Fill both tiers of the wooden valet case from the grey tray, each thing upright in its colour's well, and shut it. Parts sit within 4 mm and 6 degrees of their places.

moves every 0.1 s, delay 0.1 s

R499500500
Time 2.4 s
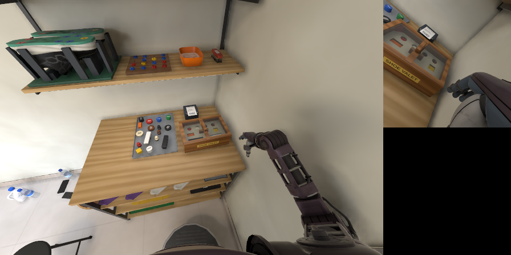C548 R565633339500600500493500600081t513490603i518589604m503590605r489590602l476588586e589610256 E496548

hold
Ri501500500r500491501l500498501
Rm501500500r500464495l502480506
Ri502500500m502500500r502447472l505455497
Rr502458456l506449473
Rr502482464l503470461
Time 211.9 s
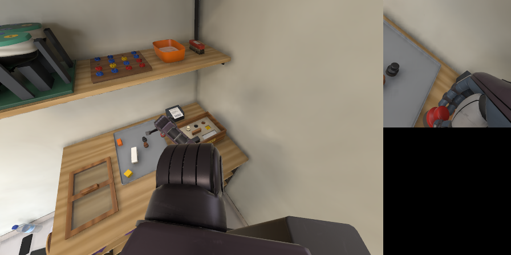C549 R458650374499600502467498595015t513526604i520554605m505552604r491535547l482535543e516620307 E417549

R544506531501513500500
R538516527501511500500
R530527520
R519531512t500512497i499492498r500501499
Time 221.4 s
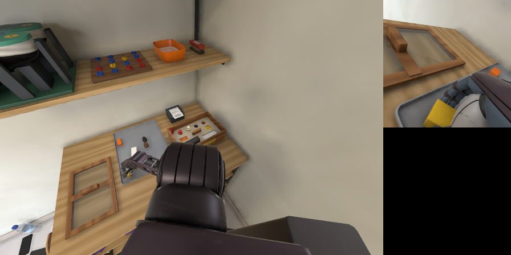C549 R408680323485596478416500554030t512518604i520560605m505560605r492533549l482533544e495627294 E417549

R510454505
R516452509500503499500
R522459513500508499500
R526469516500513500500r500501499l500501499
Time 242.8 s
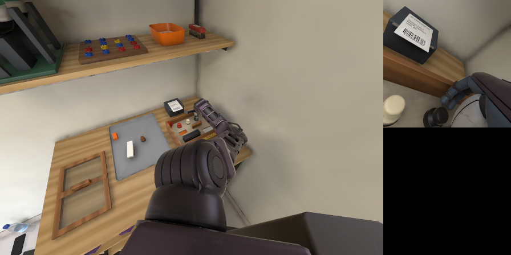C549 R507649407502600504491496600032t513517605i520562606m505562605r492534555l482533550e538598321 E417549

R470467487500497500500
R458476482500495500500
R451486480499492500500
R447495478499492500500
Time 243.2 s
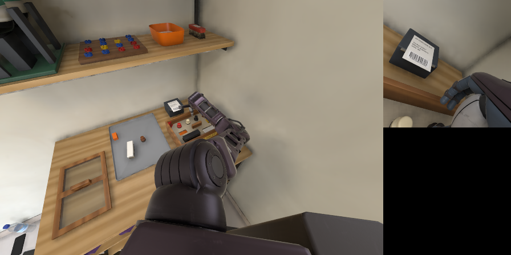C549 R497637403502600504488496599032t513517605i520562606m505562605r492534555l482533550e539596322 E417549

R447501478499492500500e484502509
R447503477499492500500
R448504478499492500500
R448504478499493500500
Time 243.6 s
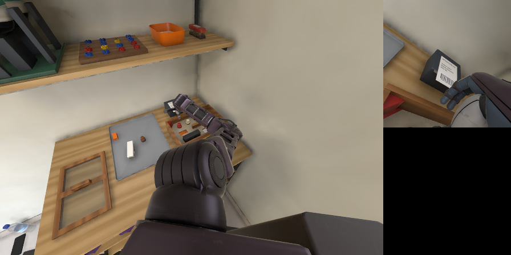C549 R477637394502600503477497597032t513517605i520562606m505562605r492534555l482533550e533598325 E417549

R448504478499493501500
R448504478499493501500
R447505477499492500500
R448505478499492500500e468502510
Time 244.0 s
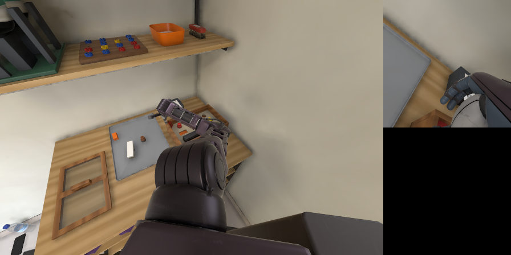C549 R457639386501600502468498595032t513517605i520562606m505562605r492534555l482533550e523600328 E417549

R448506478499492501500e467502508
R450509478498492501500
R451512479499491501500
R457519481499493501500
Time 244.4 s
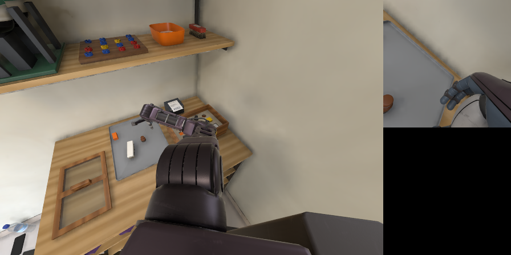C549 R437641378501600501458499591032t513517605i520562606m505562605r492534555l482533550e510601331 E417549

R465524484
R478525490
R490521495500499500500
R497513497
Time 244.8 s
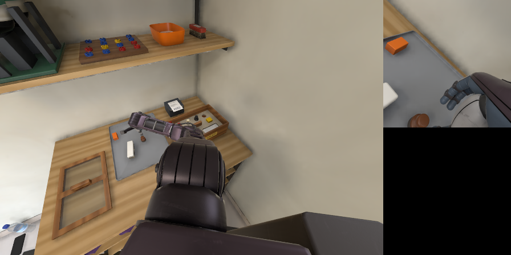C549 R423650372500600500452500588032t513517605i520562606m505562605r492534555l482533550e499605328 E417549

hold
R500500499
hold
hold
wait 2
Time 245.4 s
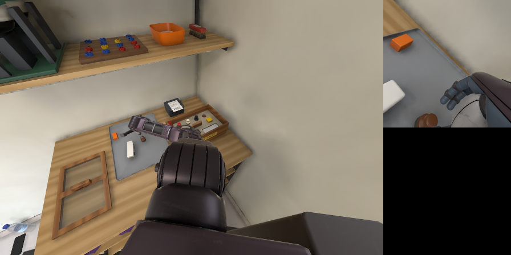C549 R422653371500600500452500588032t513517605i520562606m505562605r492534555l482533550e497607327 E417549

R502500499
hold
hold
hold
R500507499500507500500
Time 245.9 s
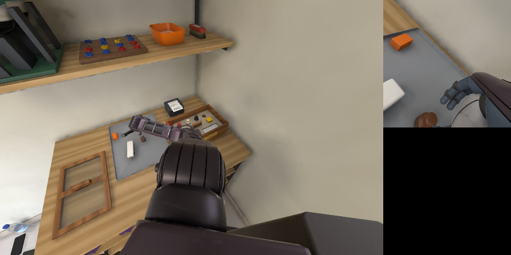C549 R422653371500600500452500588032t513517605i520562606m505562605r492534555l482533550e498607327 E417549

R499515499500513500500
R499520499500511501500
R499518499501505500500
R500511499501502500500
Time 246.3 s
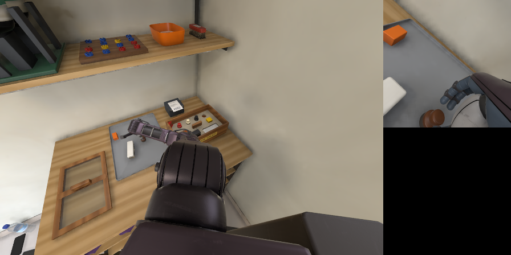C549 R422659372500600500463500593032t513517605i520562606m505562605r492534555l482533550e495609324 E417549

hold
hold
Rt500505500i500493499m500496500
R500500499
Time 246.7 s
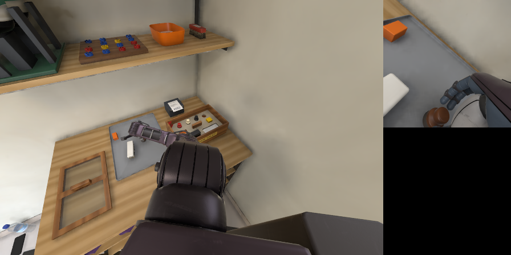C549 R422661372500600500464500593032t513517605i520562606m505561605r492534555l482533550e493610323 E417549

Rt500505500i500494500m500496500
Rt500505500i500496500m500496500
Rt500504500i500496500m500496500
Rt500504500i500495500m500496500
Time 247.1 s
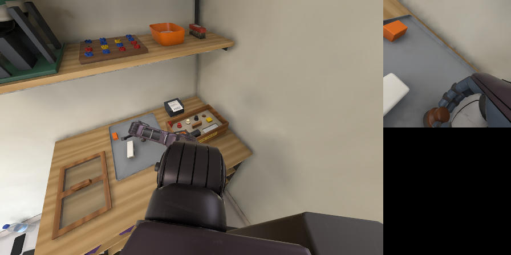C549 R422661372500600500464500593019t513523605i520554605m505556605r492534555l482533550e493610323 E417549

Rt500499500i499500500m500495500
Ri500500499m500495500
Rt500505499i500497499m500500499
Rt501512497i500494499m500499499r500500499l500500499
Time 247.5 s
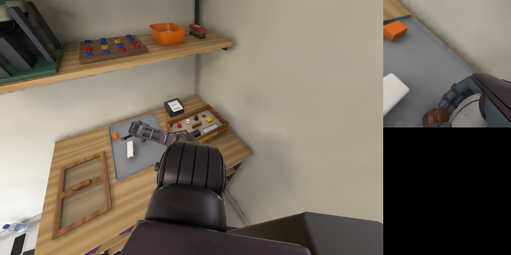C549 R422661372500600500464500593018t513522605i520553605m505552606r492534555l482533550e493610323 E417549

Rr500500498l500500498
Rt501511497i499494498m500496498
Ri498493498r500500498l501500498
Rt501511497r500500498l501501498
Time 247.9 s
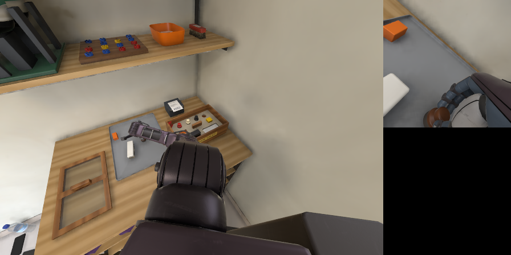C549 R422661372500600500464500593015t512525604i521552605m505553605r492534553l482533548e493610323 E417549

Rr500500498
Rr500500498l500500498
R501492499t502512497i499493498r500500498l500500498
R501479499r500500498
R505464501m500495499r500501498l500500498
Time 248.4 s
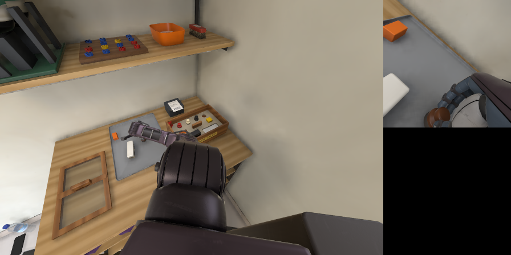C549 R422661371500600500464500593015t512525604i520552606m505553605r492534550l482533545e494610323 E417549

R510452504i499492498r500501498l500501498
R520450508500501500500t502513496m500495498e522479520
R531453513500503500500t502514496i498491497m500494497r500501499e532469526
R541463517500505500500e541460529
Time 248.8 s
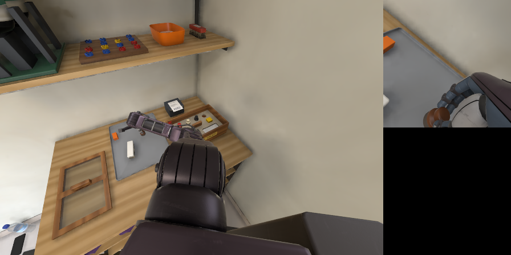C549 R426644373500600501464499593015t512525605i521552606m505553605r492535548l482534543e500605328 E417549

R548473520500507500500e545456525
R552482521500507499500m499495498r500501499e545458517
R553489522500507499500e543464508
R553493522501507499500e540472501
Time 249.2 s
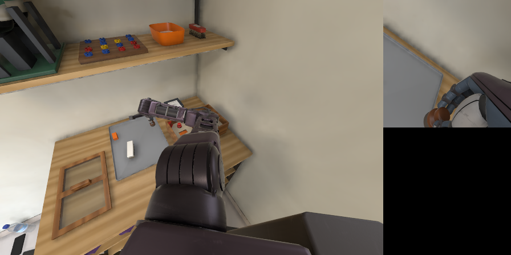C549 R444633381500600501472499596015t512525605i520552606m505552605r492536547l482535543e516590337 E417549

R554494523501507500500e536484494
R555494523501506500500e533497487
R556494523500506499500e528506483
R555495523500507499500e524506484
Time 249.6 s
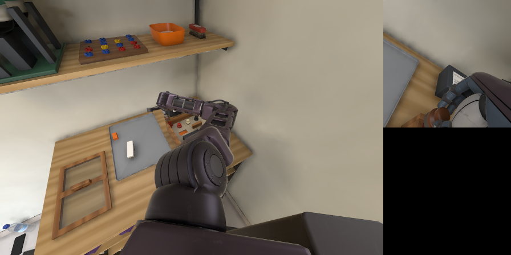C549 R465630390499600501480498598015t512525605i520552606m505552605r492536547l482535543e531583335 E417549

R554495523501507499500e521502487
R554495523501507499500e518501488
R554494523501507499500e513507487
R554496523501507500500e509507489
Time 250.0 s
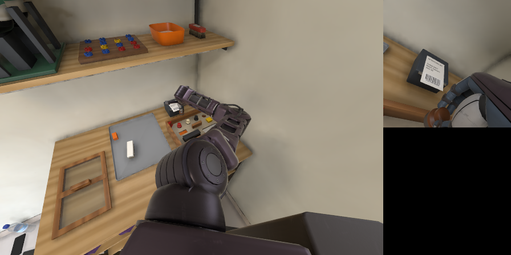C549 R486628400500600502489498599015t512525605i520552606m505552605r492536547l482535543e540584330 E417549

R554498523501507500500e505508491
R553505522501507499500e500509494
R549516521501507499500e497508497
R541528517501506499500
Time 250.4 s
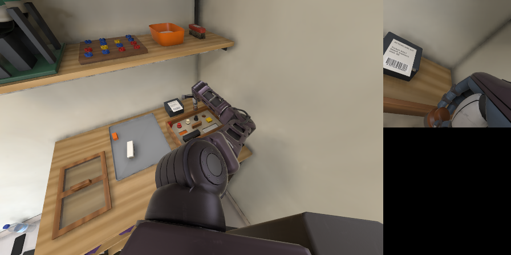C549 R508628409500600502498498600015t512525605i520552606m505552605r492536547l482535543e542587326 E417549

R528538512
R515539506
R506532502
R500520500
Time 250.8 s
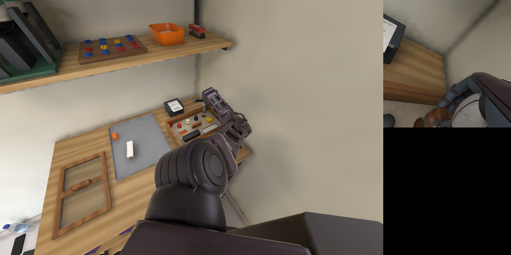C549 R521641415501600503503497600015t512525605i520552606m505552605r492536547l482535543e539591326 E417549

R499509499
hold
hold
hold
hold
